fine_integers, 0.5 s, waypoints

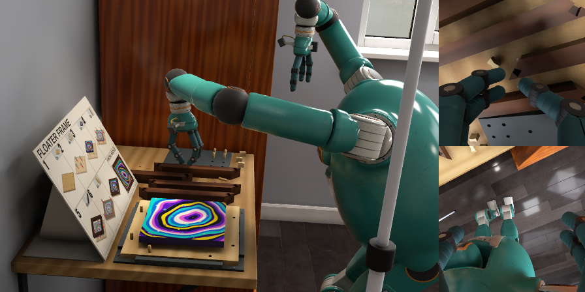R 281 -177 283, 0 0 -100, -17 -99 0, 113, tips 0 -65 145, 12 64 147, -12 65 146. L 564 94 82, -16 3 -99, 97 -16 -16, 15, tips 0 16 146, 12 -15 147, -12 -15 147. Base. Camera 123 1587 736, 21 -91 -36, -97 -24 5
28115,-17692,28334,31274,-2683,35,11262,0,-6508,14534,1151,6441,14677,-1151,6488,14631,56371,9389,8201,-22976,-19511,1508,1465,0,1650,14577,1152,-1549,14701,-1152,-1501,14662,0,0,0

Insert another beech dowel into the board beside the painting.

28116,-17608,28341,31268,-2685,-24,11239,0,-6525,14530,1151,6388,14655,-1151,6493,14624,54682,834,8164,-28991,-9799,412,1437,0,1726,14490,1151,-1561,14696,-1151,-1426,14678,56,109,1
